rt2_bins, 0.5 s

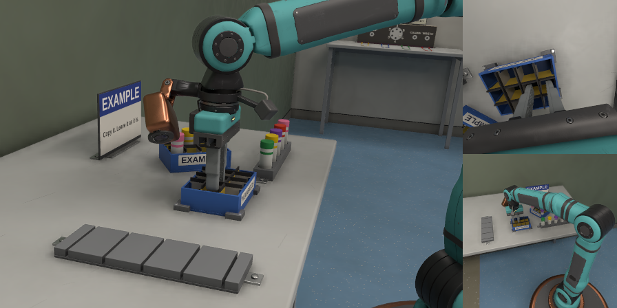R 567 162 50, 0 0 -100, 18 98 0, 24. Camera 492 958 342, 6 -95 -29, -100 -8 6

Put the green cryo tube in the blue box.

0 106 81 158 128 128 128 167
